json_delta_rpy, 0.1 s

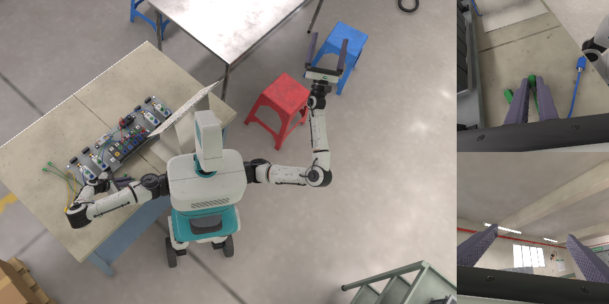R 382 -534 861, 74 -25 62, -13 -96 -23, 128. L 244 359 20, 31 -66 -68, -91 -42 -1, 14. Base. Camera -562 187 1995, 41 -18 -90, -19 -98 10

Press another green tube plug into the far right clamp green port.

{"left": {"position": {"x": 0.3, "y": 2.3, "z": 14.6}, "rotation": {"roll": 1.7, "pitch": -3.7, "yaw": -3.4}, "grip": 0.00}}
